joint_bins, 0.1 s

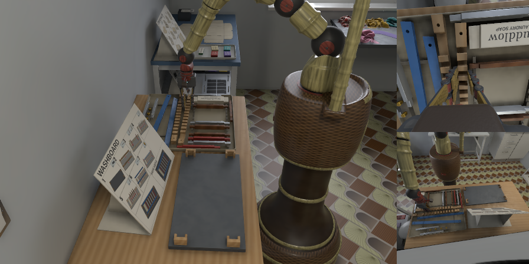R joints 4 50 12 90 0 27 74, 653 -45 35, 0 0 -100, -98 -22 0, 23. Torso joints 325. Base. Camera 154 1376 950, 24 -77 -59, -96 -29 -1

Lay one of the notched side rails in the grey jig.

126 121 127 132 128 131 130 21 128 128 128 128
